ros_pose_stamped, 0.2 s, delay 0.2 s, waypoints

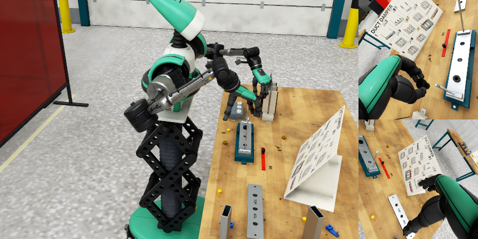R 313 -429 382, -2 -1 -100, 82 57 -2, 96, tips 15 -12 123, 21 106 124, 4 106 125, -13 107 122, -28 104 102. L 399 134 201, -2 -1 -100, -67 74 1, 18, tips 15 -29 124, 24 -63 125, 6 -63 125, -10 -42 56, -22 -41 51. Base. Camera 310 -1621 1012, -16 86 -49, 98 18 0
right_pose: {position: {x: 0.3132, y: -0.4293, z: 0.3821}, orientation: {x: -0.461, y: -0.887, z: 0.007, w: 0.007}}
right_gripper: {position: 0.0960}
right_thumb: {thumb_x: 0.0151, thumb_y: -0.0121, thumb_z: 0.1231}
right_index: {index_x: 0.0211, index_y: 0.1057, index_z: 0.1242}
right_middle: {middle_x: 0.0040, middle_y: 0.1064, middle_z: 0.1253}
right_ring: {ring_x: -0.0125, ring_y: 0.1068, ring_z: 0.1216}
right_little: {little_x: -0.0281, little_y: 0.1044, little_z: 0.1022}
left_pose: {position: {x: 0.3990, y: 0.1337, z: 0.2010}, orientation: {x: 0.361, y: -0.932, z: 0.000, w: 0.012}}
left_gripper: {position: 0.0183}
left_thumb: {thumb_x: 0.0151, thumb_y: -0.0294, thumb_z: 0.1244}
left_index: {index_x: 0.0237, index_y: -0.0625, index_z: 0.1254}
left_middle: {middle_x: 0.0063, middle_y: -0.0629, middle_z: 0.1253}
left_ring: {ring_x: -0.0104, ring_y: -0.0424, ring_z: 0.0561}
left_little: {little_x: -0.0218, little_y: -0.0415, little_z: 0.0514}
base: {forward: 0.0000, left: 0.0000, turn_left: 0.000}

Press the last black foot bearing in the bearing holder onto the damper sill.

right_pose: {position: {x: 0.3131, y: -0.4298, z: 0.3816}, orientation: {x: -0.464, y: -0.886, z: 0.009, w: 0.000}}
right_thumb: {thumb_x: 0.0149, thumb_y: -0.0120, thumb_z: 0.1231}
right_index: {index_x: 0.0211, index_y: 0.1056, index_z: 0.1243}
right_middle: {middle_x: 0.0039, middle_y: 0.1063, middle_z: 0.1253}
right_ring: {ring_x: -0.0126, ring_y: 0.1067, ring_z: 0.1216}
right_little: {little_x: -0.0282, little_y: 0.1043, little_z: 0.1022}
left_pose: {position: {x: 0.3660, y: 0.0361, z: 0.2010}, orientation: {x: 0.502, y: -0.865, z: -0.002, w: 0.007}}
left_gripper: {position: 0.0039}
left_thumb: {thumb_x: 0.0160, thumb_y: -0.0403, thumb_z: 0.1218}
left_index: {index_x: 0.0226, index_y: -0.0560, index_z: 0.1236}
left_middle: {middle_x: 0.0061, middle_y: -0.0573, middle_z: 0.1233}
left_ring: {ring_x: -0.0101, ring_y: -0.0423, ring_z: 0.0562}
left_little: {little_x: -0.0210, little_y: -0.0404, little_z: 0.0521}
base: {forward: 0.0000, left: -0.0003, turn_left: 0.000}
